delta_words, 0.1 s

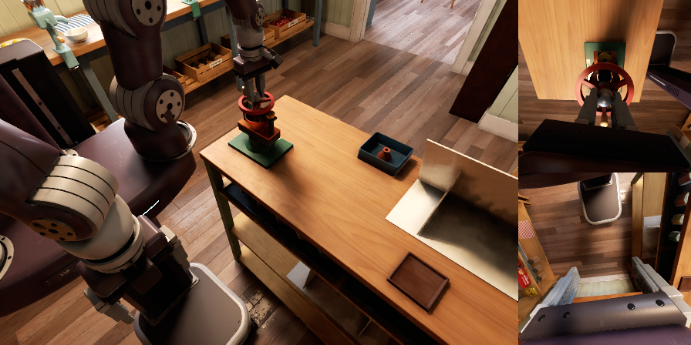R -191 428 160, 0 100 0, 66 0 75, 94. L -45 481 739, 0 100 1, -80 0 -59, 27. Base. Camera 693, -5 75 66, 100 7 0

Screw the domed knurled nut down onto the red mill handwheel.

R right 0 tipaway 0 L right 1 away 1 cw 29 close 27 B500500500
